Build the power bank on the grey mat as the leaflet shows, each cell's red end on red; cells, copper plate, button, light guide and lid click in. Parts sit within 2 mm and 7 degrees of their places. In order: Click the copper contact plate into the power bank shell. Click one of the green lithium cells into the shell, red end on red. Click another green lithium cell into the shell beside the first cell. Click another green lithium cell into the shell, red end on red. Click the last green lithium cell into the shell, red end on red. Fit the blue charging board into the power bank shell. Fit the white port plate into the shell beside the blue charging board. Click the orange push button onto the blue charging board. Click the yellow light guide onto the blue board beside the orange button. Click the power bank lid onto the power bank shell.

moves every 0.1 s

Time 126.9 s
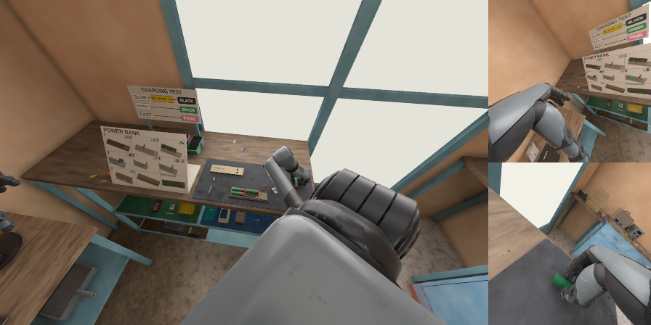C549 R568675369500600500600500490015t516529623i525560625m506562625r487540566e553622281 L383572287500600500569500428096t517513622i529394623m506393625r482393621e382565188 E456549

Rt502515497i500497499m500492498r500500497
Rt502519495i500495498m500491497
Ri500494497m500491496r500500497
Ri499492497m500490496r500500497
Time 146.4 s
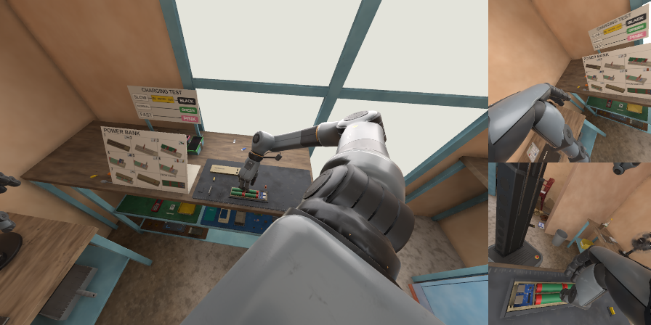C549 R503661353502600495430498428023t516527624i525568625m506566624r487541564e574567332 L383573287500600500569500428096t517513622i529394623m506393625r482393621e383565188 E456549

R441501509502536499500
R441501508502536499500
R440501508503536499500
R440501507503535499500
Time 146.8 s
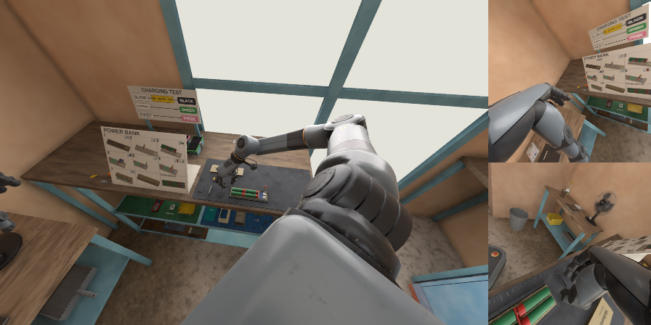C549 R478661357503600497403502474023t516527624i525567625m506566624r487540567e566570335 L383573287500600500569500428096t517513622i529394623m506393625r482393621e382565188 E456549

R445503507502532500500
R454506506502527500500
R472511504502517500500
R487513502502508501500
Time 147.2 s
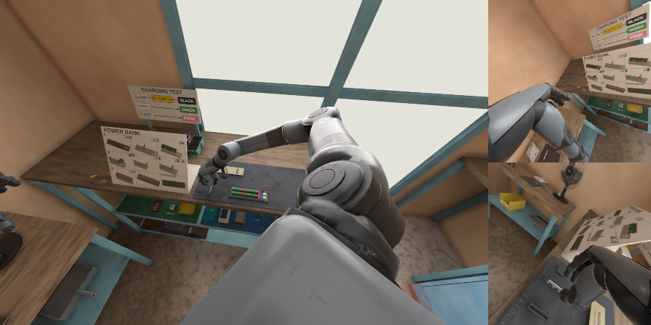C549 R459664360502600498401503513023t516527624i525567625m506566624r487540567e554569341 L383573286500600500569500428096t517513622i529394623m506393625r482393621e383565188 E456549

R497509500
hold
R501500500500500500500
R500501500
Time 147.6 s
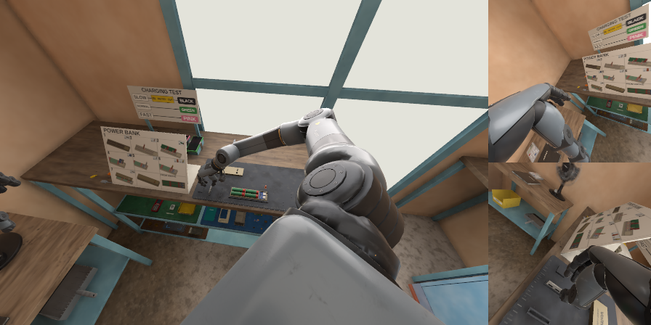C549 R457666360502600499401502515023t516527624i525567625m506566624r487540567e551570341 L383573287500600500569500428096t517513622i529394623m506393625r482393621e382565188 E456549

hold
hold
hold
hold
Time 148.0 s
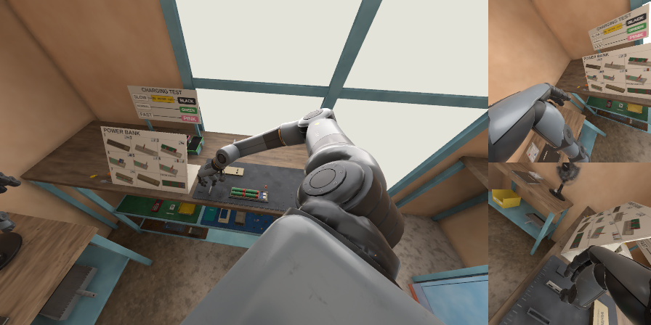C549 R458666360502600499401502515023t516527624i525567625m506566624r487540567e552571341 L383573287500600500569500428096t517513622i529394623m506393625r482393621e383565188 E456549

R500508495t500504500i500495500m500496500
R499516491501500501500t501504499i500496499m500498500r500500499
R499518493t500502500r500499500
R499515497t500501500i500498500m500499500r500499500
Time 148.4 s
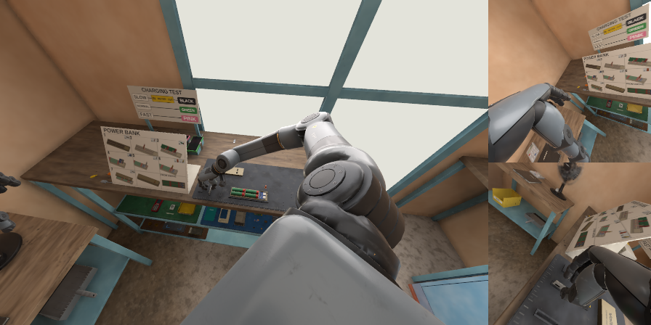C549 R457672358501600500401501515016t517531623i525563624m506564624r487540566e551574341 L383573287500600500569500428096t517513622i529394623m506393625r482393621e383565188 E456549

R499509498t500505499i500497500m500498499r500500499
Rt500501500i500501500m500499500r500501500
Rt500504499i500499499m500498499r500501499
Rt500498501i500501501m500499501r500500501
R500500500t500501500i500498500m500499500
